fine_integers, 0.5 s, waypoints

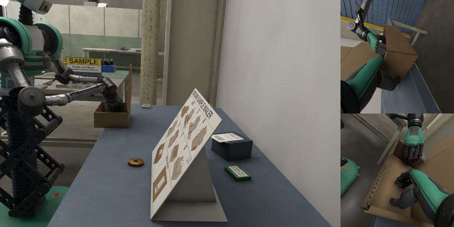R 445 -53 821, 1 -1 -100, 8 100 -1, 43, tips 15 16 125, 22 76 127, 4 72 125, -12 72 122, -27 74 109. L 458 122 824, 59 -10 -80, -1 99 -13, 3, tips 13 -42 121, 21 -59 123, 4 -61 123, -13 -62 122, -28 -64 109. Base. Camera 660 -1420 1232, 6 96 -26, 100 -5 6
44499,-5324,82060,1274,31321,-159,4265,1454,1634,12491,2162,7629,12652,358,7170,12470,-1233,7244,12162,-2712,7415,10927,45816,12175,82405,-647,25053,-1635,318,1253,-4183,12145,2077,-5920,12323,391,-6082,12341,-1255,-6196,12164,-2849,-6424,10925,0,0,0

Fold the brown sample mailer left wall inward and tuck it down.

44186,-5231,91472,1673,31212,266,3523,1502,2182,12395,2127,7284,12573,358,7184,12476,-1231,7244,12159,-2719,7458,10926,46002,11801,81712,-536,25093,-1610,0,2012,-7543,10189,2027,-4432,11667,435,-5377,12046,-1192,-5632,12000,-2710,-6130,10870,9,0,-2
